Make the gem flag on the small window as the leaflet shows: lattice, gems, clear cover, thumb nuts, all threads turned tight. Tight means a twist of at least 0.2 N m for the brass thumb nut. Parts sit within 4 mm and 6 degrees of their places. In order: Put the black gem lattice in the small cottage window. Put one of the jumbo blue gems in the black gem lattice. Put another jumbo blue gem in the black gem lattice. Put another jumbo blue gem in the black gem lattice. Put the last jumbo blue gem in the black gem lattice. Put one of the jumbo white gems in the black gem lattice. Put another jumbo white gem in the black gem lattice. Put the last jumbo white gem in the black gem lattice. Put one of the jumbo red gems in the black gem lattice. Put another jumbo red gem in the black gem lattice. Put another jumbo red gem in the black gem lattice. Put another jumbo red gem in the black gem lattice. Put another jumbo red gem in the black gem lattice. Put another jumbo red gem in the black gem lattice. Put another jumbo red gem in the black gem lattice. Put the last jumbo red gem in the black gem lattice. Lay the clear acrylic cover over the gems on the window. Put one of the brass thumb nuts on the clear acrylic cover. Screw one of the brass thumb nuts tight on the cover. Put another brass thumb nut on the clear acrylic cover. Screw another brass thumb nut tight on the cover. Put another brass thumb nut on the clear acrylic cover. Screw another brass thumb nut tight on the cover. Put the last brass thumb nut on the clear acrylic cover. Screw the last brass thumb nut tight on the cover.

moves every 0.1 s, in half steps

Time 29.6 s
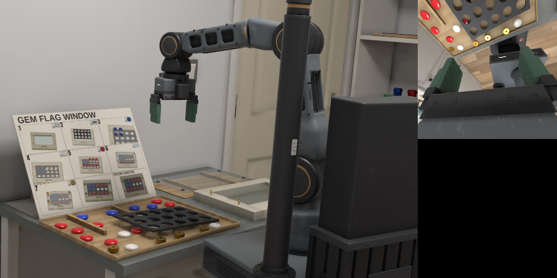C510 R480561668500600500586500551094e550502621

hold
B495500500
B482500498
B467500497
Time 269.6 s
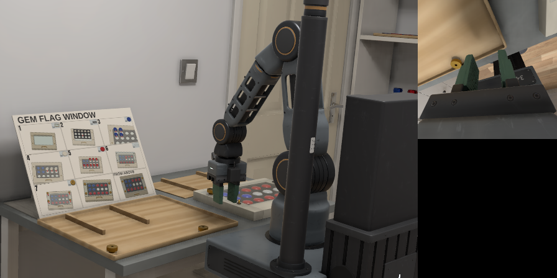C510 R517617677501600500586499551034e553503636

R434512422499446502500
R441526430499462502500
R449536442499476502500
R463536458
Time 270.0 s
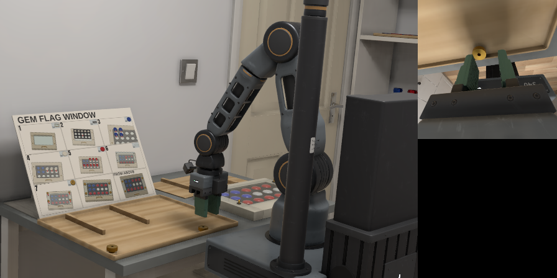C510 R505623663500600501570499571034e547503635

R476528475
R488516489500500500500
hold
hold
R500500500
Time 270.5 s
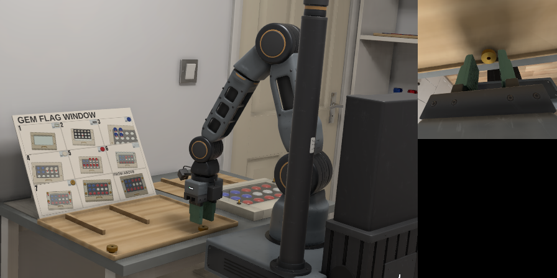C510 R503625661500600501570499572034e543505637

R500502500
R499512502
R499524504497502501500
R498528503
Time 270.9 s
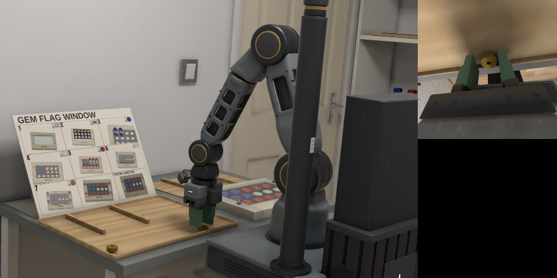C510 R503629662500600499570500571034e540506638

R499524502
R500512500
hold
hold
R500500500500500500487
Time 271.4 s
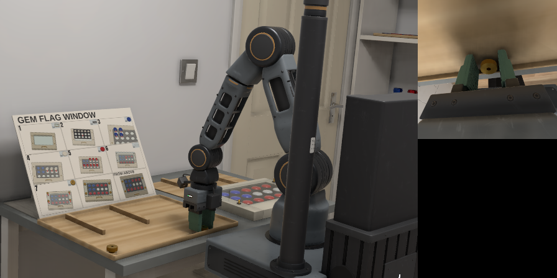C510 R503631662500600499570501571034e537507640

hold
hold
hold
hold
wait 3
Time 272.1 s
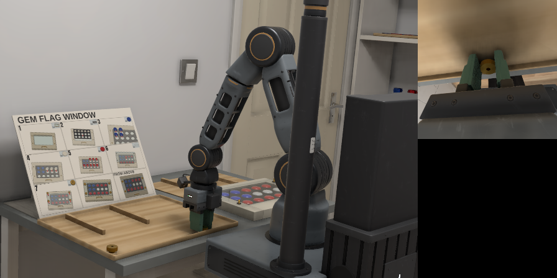C510 R503631662500600499570501571024e537507640

R500486500
R502466501
R504444505500498500500
R507430512500496500500
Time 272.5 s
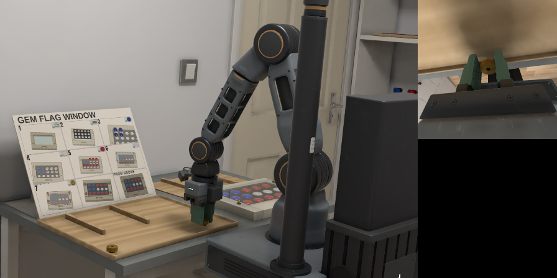C510 R503625662500600499570501571024e543504637

R519438539500486500500
R535458571500476500500
R545480595500468500500
R552494606501464498500
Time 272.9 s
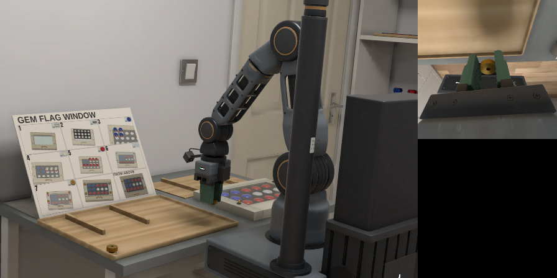C510 R510615675499600499558501581024e551503635

R556500614503462499500
R558502618503460499500
R558502615501460498500
R556502614501460498500
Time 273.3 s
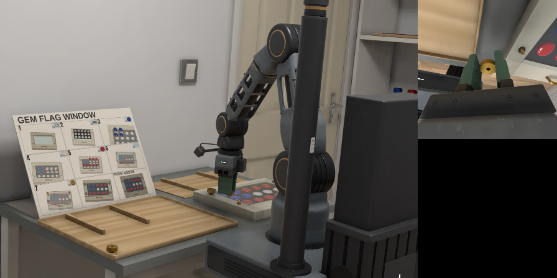C510 R522614699499600499533501595024e550505646

R558502615501460498500
R558502615503462499500
R557502617502462501500
R557502617502460501500
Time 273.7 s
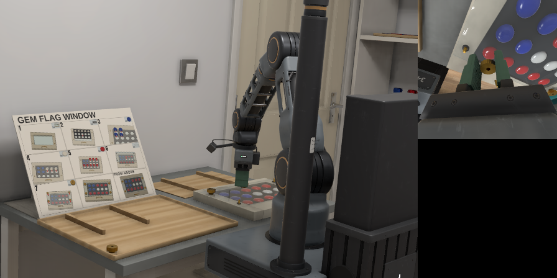C510 R535614723499600499505501600024e552511661

R557502617501460498500
R558502615501460498500
R558504615503460499500
R558504615502462501500
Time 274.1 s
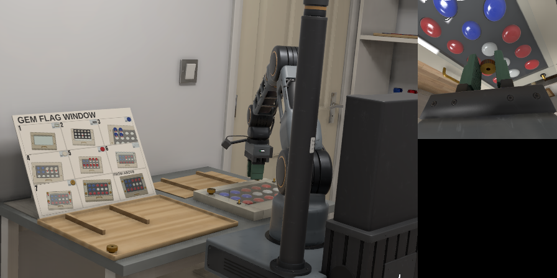C510 R548614748500600499475500597024e555520676

R556502614502462501500
R556504614503462499500
R551508604503466499500
R544510589500472500500
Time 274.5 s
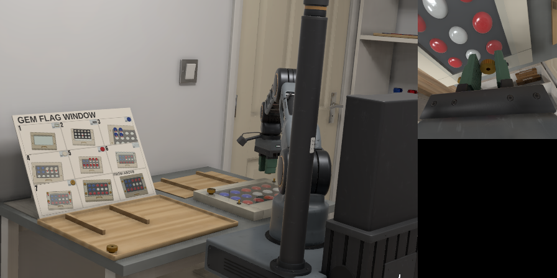C510 R560614771500600500450500587024e560537691

R532514564500480500500
R519518539503490499500
R508512520503496499500
hold
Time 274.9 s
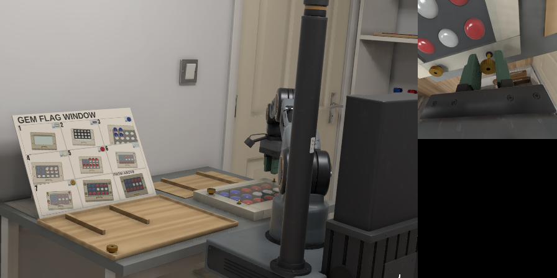C510 R565617780500600500442500582024e562549697

hold
hold
R500502500
R500506500
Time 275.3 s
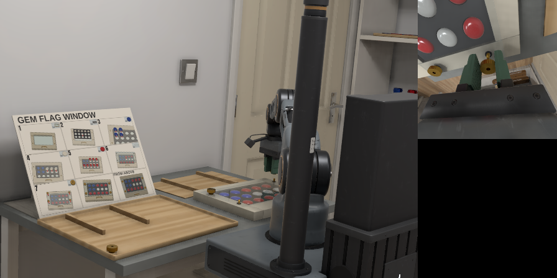C510 R565617781500600500442500582024e562550698

R502510501
R502512501
R502510501
R502510501
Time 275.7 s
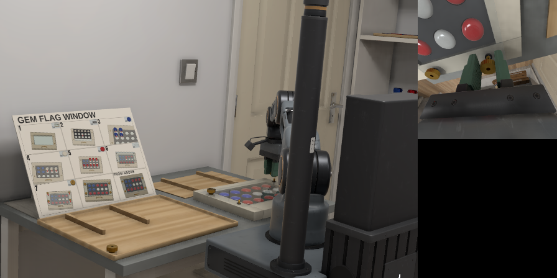C510 R565620781500600500442500582024e563551698

R500510500
R500510500
R500510500
R500510500
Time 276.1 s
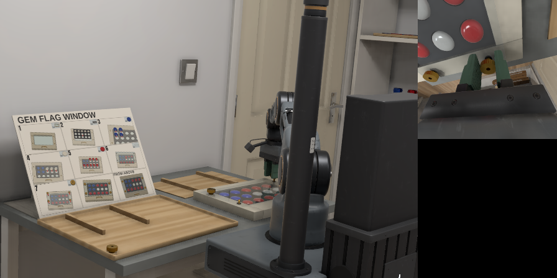C510 R565621781500600501442499582024e563551698

R500514500
R500500500
hold
hold
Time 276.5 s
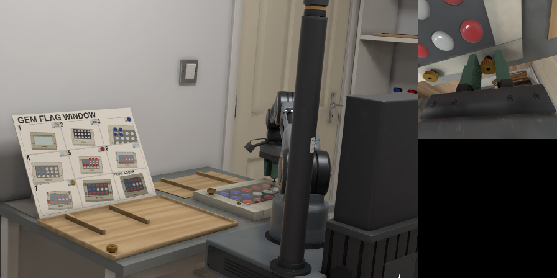C510 R565621781500600500442500582024e563551698

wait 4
R500502500
R500504500
hold
hold
hold
R500506500
hold
R499504502
R502504501
R503504499
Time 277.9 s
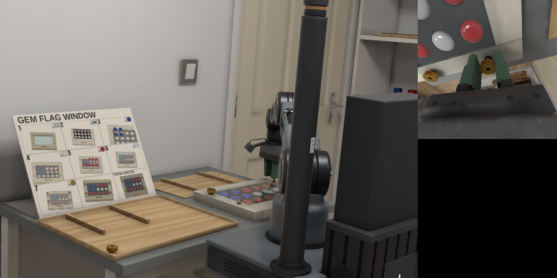C510 R565621781500600500442500582024e563552698

R502506497
R499504497
R498500499
R500500500
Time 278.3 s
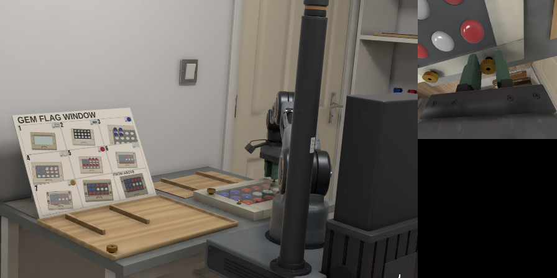C510 R565622781500600500442500582024e563551698

R500502500
R500504500
R500506500
R500506500
